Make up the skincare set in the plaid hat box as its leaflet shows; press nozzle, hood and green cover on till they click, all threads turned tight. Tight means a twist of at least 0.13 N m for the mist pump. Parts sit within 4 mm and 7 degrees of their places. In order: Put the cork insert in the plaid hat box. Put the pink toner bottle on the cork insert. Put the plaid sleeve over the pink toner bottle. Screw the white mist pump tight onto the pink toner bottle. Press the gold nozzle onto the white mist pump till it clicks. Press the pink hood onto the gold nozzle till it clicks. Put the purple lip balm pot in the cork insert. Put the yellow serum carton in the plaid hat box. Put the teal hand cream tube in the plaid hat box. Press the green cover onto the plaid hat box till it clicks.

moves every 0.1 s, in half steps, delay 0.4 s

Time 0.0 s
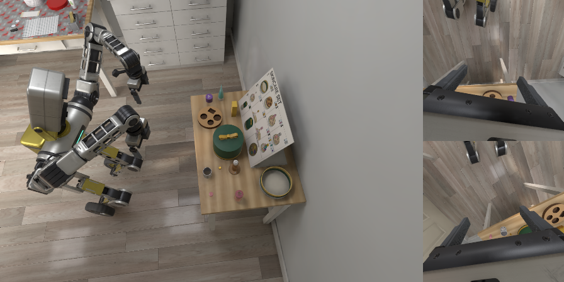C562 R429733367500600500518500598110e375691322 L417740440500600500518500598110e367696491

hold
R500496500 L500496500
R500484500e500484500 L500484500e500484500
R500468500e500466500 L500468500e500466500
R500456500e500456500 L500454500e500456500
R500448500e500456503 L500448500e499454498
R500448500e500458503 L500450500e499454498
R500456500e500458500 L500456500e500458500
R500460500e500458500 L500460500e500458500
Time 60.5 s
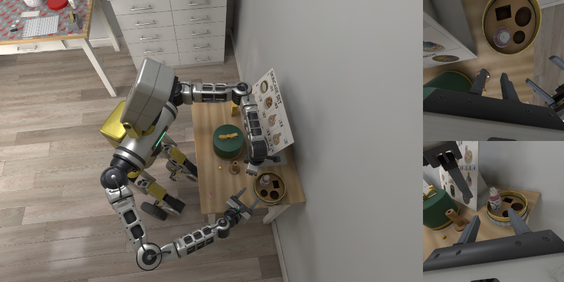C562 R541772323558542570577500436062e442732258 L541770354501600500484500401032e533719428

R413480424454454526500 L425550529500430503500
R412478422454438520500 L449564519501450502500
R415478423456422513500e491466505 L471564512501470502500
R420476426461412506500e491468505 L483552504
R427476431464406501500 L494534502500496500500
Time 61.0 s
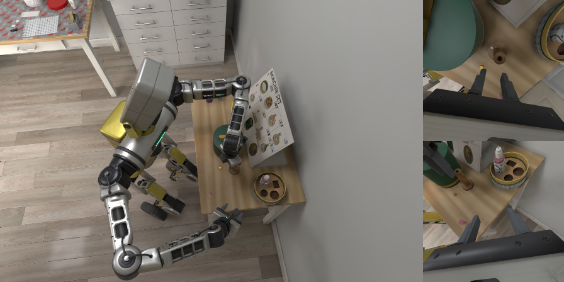C562 R519768303530580553588499452062e435707255 L516777364501600500560499420032e533722435

R435478434471404496500 L498516501
R440480438475404492500 L500504500
R444478440478406490500
R446478441480406485500e441498489
R449478441485406482500e429504489
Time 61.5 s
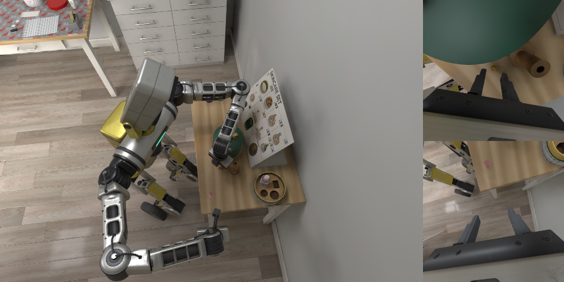C562 R498762284494596527597499526062e430701255 L511790366501600500574500433032e532729435

R455480449489416483500
R465486461491434486500
R479492478495458491500
R492496491
hold
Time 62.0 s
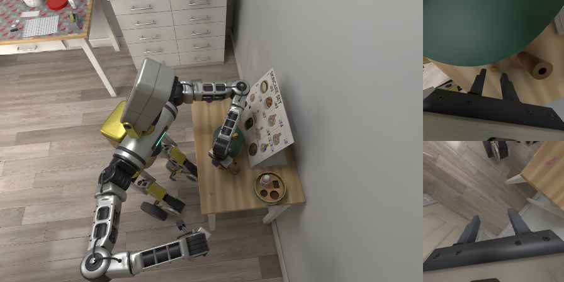C562 R483756269495600504543499590062e414703252 L510791366500600500574500433032e532729435

hold
hold
R500500500500500500500
L500506500
L500534500
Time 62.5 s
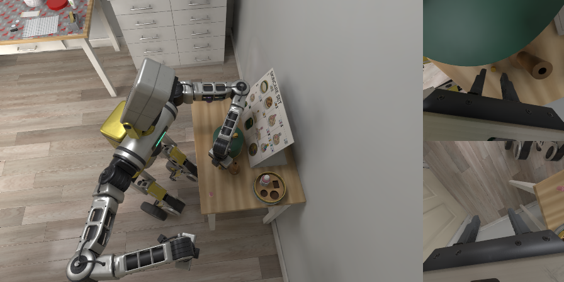C562 R480754264500600500518500598062e409705252 L511790366500600500574500433032e532729435

L500558500500500503500
L499546498
hold
hold
hold
L501468502
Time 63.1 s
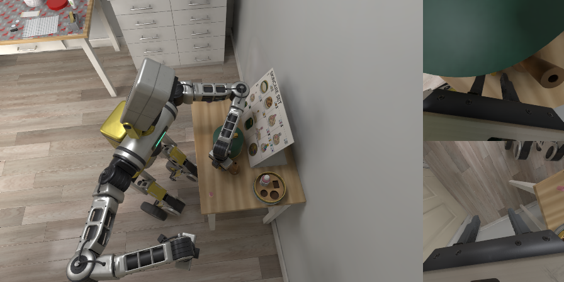C562 R480754264500600500518500598062e409705252 L511798366499600500575501433032e532733434

L501440502
L500452500
hold
L500498500
Le502490499
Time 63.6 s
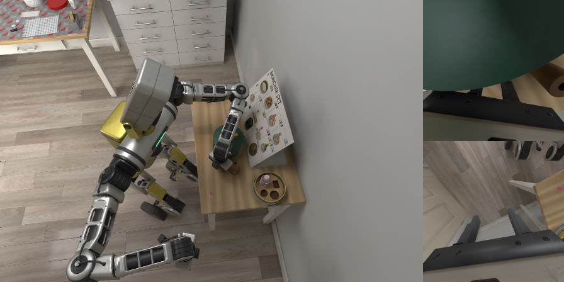C562 R480754264500600500518500598062e409705252 L511795366499600500574500433032e532730435

hold
hold
hold
L500534500
L500562500
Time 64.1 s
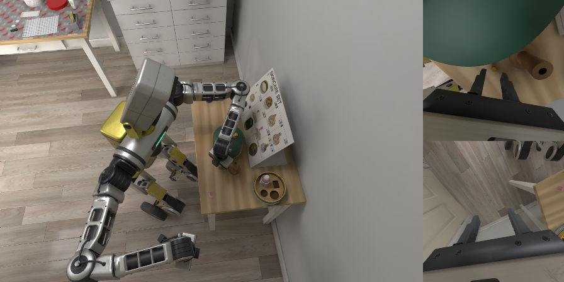C562 R480754264500600500518500598062e409705252 L510790366499600500574501433032e532729435

L500548500
L500516500499500498500
hold
L500500500
L500494500
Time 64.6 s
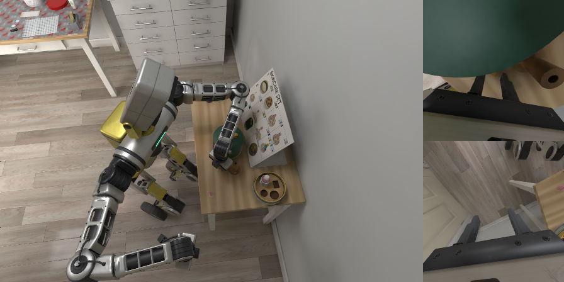C562 R480755264500600500518500598062e409705252 L510799366499600500574501433032e532733434

L500468500
L502444499
L500456500
L500482500
hold
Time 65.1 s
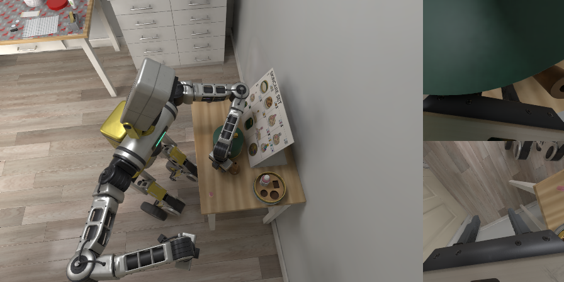C562 R480755264500600500518500598062e409705252 L510798366500600500574500433032e532731435

hold
hold
L500534500502500499500
L497562500
L497548500
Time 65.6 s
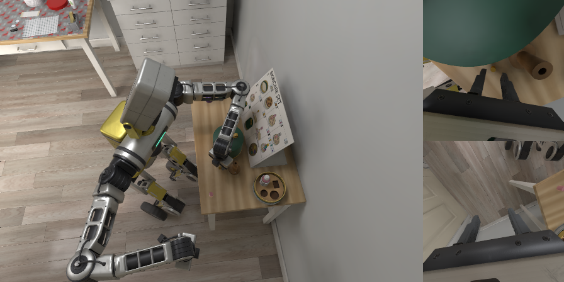C562 R480754264500600500518500598062e409704252 L511791366500600500574500433032e532729435

hold
hold
hold
L500468500
L500440500
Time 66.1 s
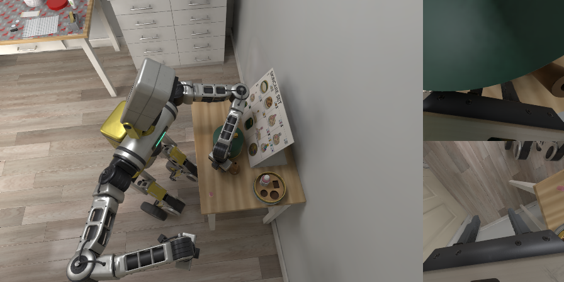C562 R480754264500600500518500598062e409704252 L510799366500600500575500433032e532733434

L500452500
hold
hold
L500500500
hold
hold
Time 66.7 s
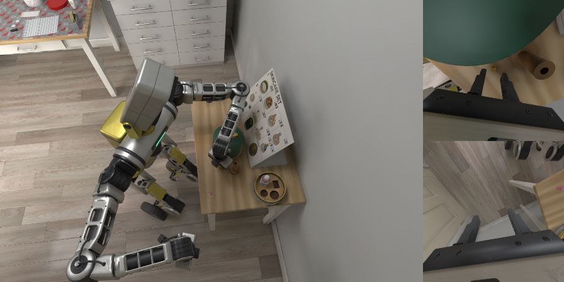C562 R480754264500600500518500598062e409704252 L510791366501600500574500433032e532729434

L501532502
L501560502500500503500e496524498
L501548502
hold
hold
hold
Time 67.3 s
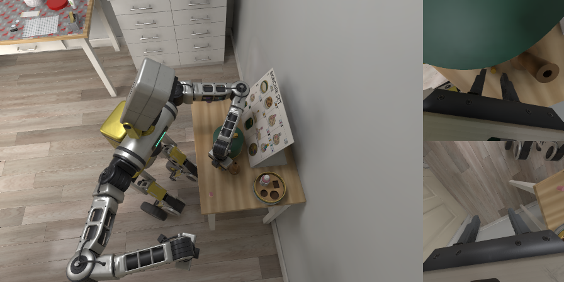C562 R480754264500600500518500598062e409704252 L510795366500600500575500433032e532730434

L500468500
L500440500
L500452500
hold
hold
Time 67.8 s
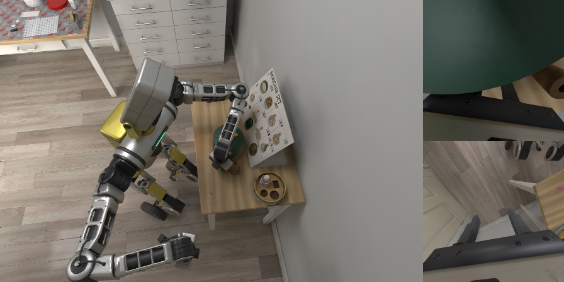C562 R480755264500600500518500598062e409704252 L511797366499600500574501433032e532731434

hold
L500500500
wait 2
L500532500499500498500
L500560500
L500548500
hold
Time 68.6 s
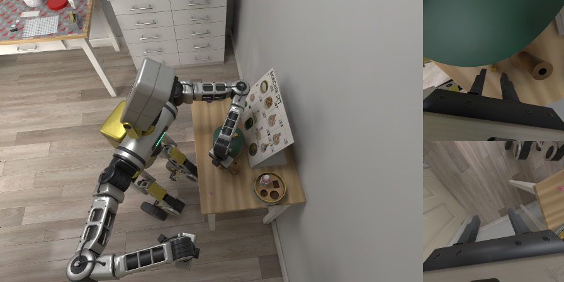C562 R480754264500600500518500598062e409704252 L511790366499600500575501433032e532729435

hold
hold
L500500500502500499467
hold
hold
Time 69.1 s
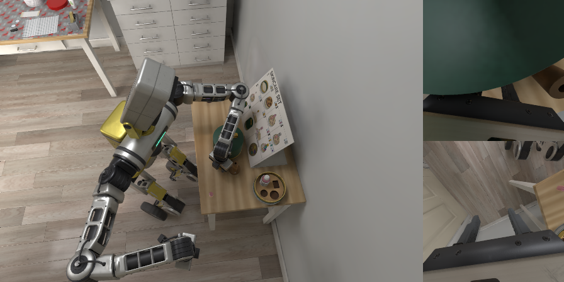C562 R480754264500600500518500598062e409704252 L511799366500600500574500433032e532733434

hold
L500496497
L505472488
L514448476
L530444454
L546452436
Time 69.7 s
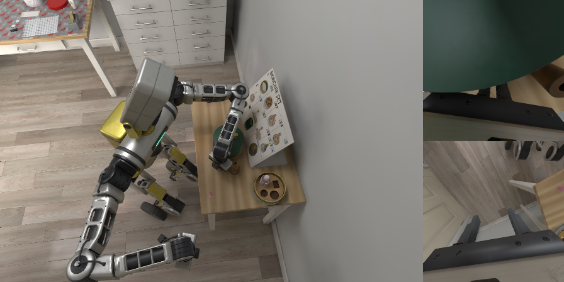C562 R480754264500600500518500598062e409704252 L511799366500600500574500433012e532733434

L559456433e505470449
L569454442499502498500
L578450456
L584452469
L588452484
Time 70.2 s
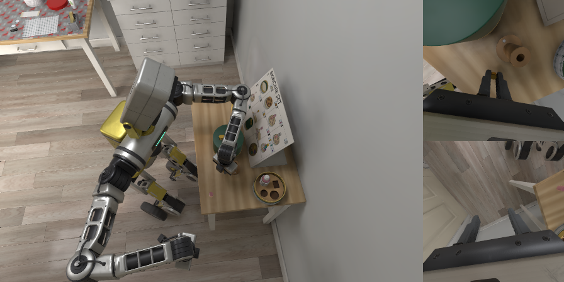C562 R480754264500600500518500598062e409704251 L518787355500600501574500433012e533726424

L590452493
L591452500500502500500
L591456500
L588466499
L581478500
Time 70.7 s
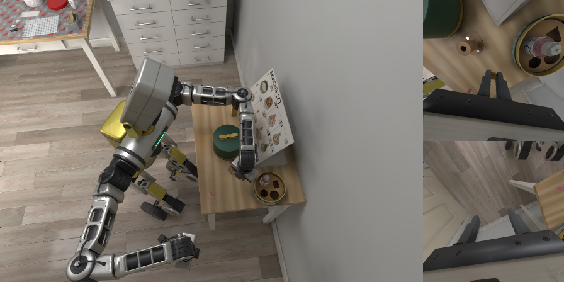C562 R480755264500600500518500598062e409704251 L540774346500600500574500433012e533720417

L552504501
L520526499e499504490
L503524500
L500510500
hold
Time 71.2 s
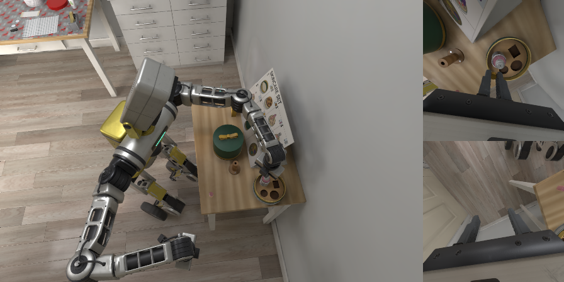C562 R480754264500600500518500598062e409704251 L562765346500600500573500432012e532716411

hold
hold
L497502500
L500506500
hold
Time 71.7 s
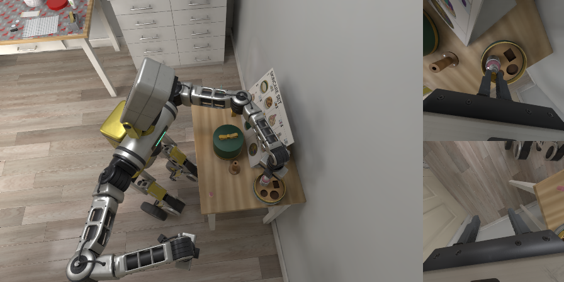C562 R480754264500600500518500598062e409704251 L564769346500600500573500432012e532717410

L500502500
hold
hold
hold
hold
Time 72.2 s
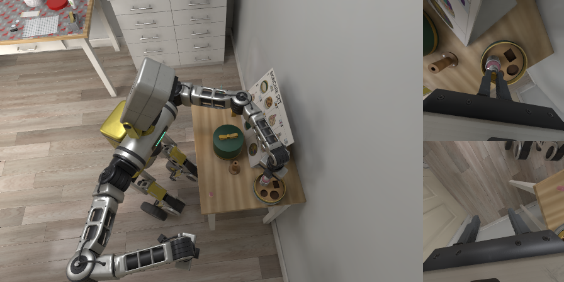C562 R480754264500600500518500598062e409704251 L564769346500600500573500432012e532718410

hold
L501500502
L501502502
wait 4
L502502499
hold
hold
hold
L497500500
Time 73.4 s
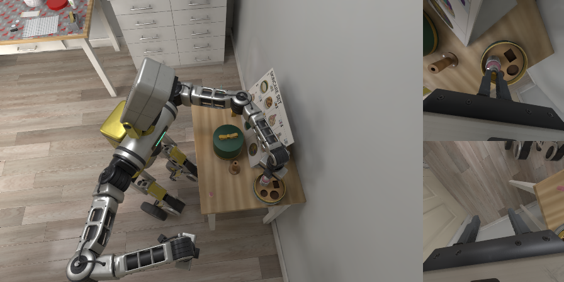C562 R480754264500600500518500598062e409704251 L564770346500600500573500432012e532718410

L497502500500498500500
L500506500
L500510500
L500512500
L500514500
L500516500
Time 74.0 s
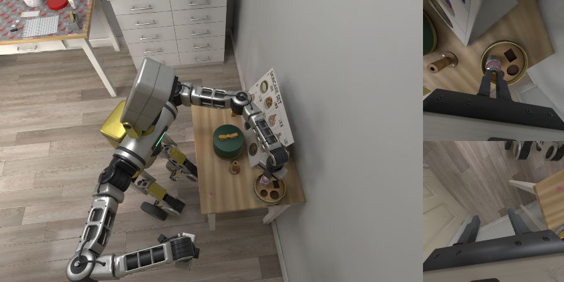C562 R480754264500600500518500598062e409704251 L564770346500600500574500433012e532718410

R500502500 L500518500
L500520500
L500518500
L500504500
L498494501
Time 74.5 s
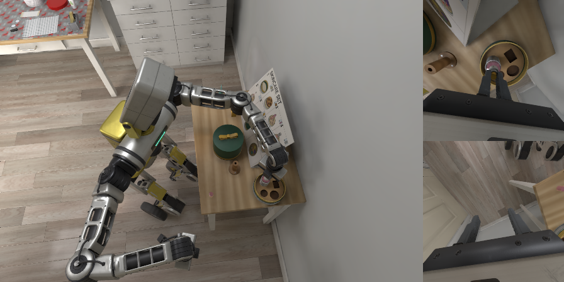C562 R479754265500600500518500598062e409704251 L564771346501600500574499433012e532719410

L500490500
hold
hold
L500498500
hold
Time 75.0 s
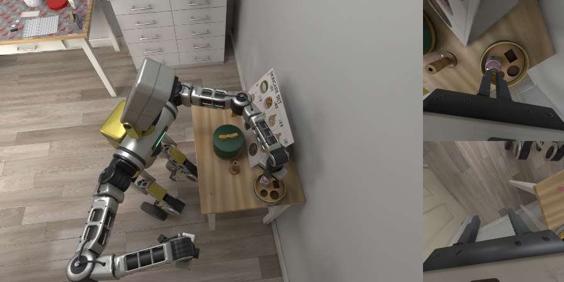C562 R479755264500600500518500598062e409704251 L564771346500600500574500433012e532719410

hold
hold
L500504500
L500508500
L500508500
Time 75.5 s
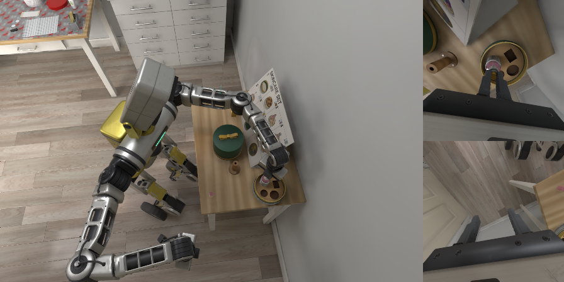C562 R479755264500600500518500598062e409704251 L564770346500600500574500433012e532718410

hold
hold
L500500500500500500528
hold
hold
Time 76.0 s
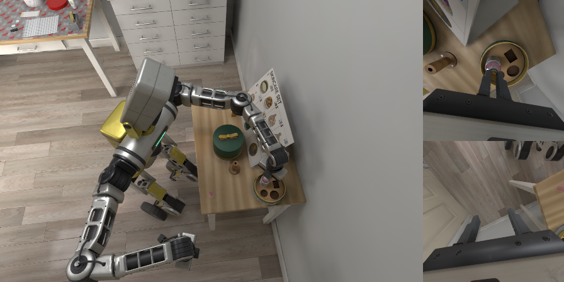C562 R479755264500600500518500598062e409704251 L564771346500600500574500433012e532719410

hold
L498496501
L494470499
L486446496
L457460489
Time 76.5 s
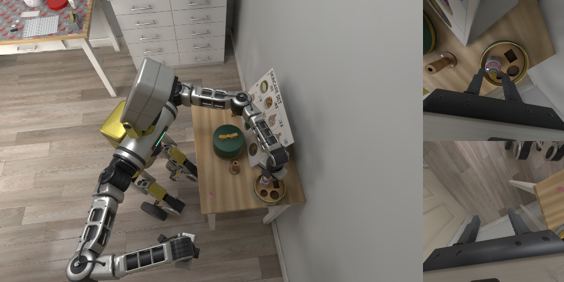C562 R479755264500600500518500598062e409704251 L564771346500600500574500433040e532719410

L426492483e502492512
L411518481e502504512
L410532479e501514504
L410538479e500518500
L410538479e498518488
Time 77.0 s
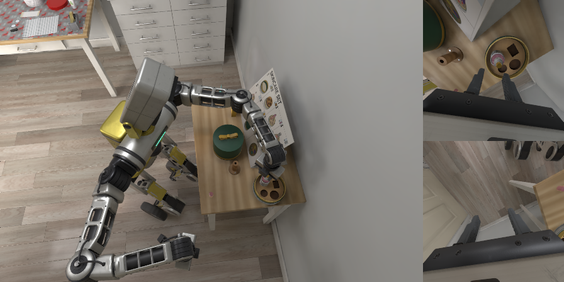C562 R479755264500600500518500598062e409704251 L555764344501600500574500433040e532716412

L410538479e497518484
L410540479
L410538479
L410538479
L410538479
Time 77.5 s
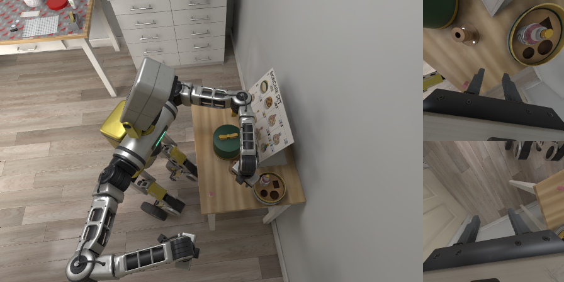C562 R479755265500600500518500598062e409704251 L533773339501600500574500433040e532719411

L415536480
L429528484
L451520488
L474512493
hold
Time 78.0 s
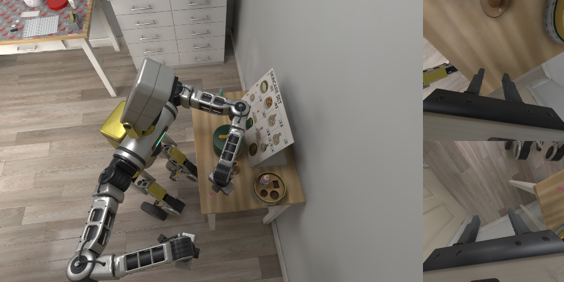C562 R479755264500600500518500598062e409705252 L509783333501600500574500433040e530725403

hold
L500500500
hold
hold
L498520501500502500500
L498542501498502501500e498516501
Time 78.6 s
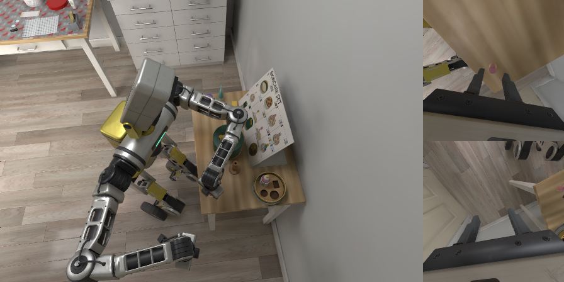C562 R479755264500600500518500598062e409705252 L500787331500600500574500433040e528728397

L498552501
L501548502
L498530501
hold
L500500500
hold
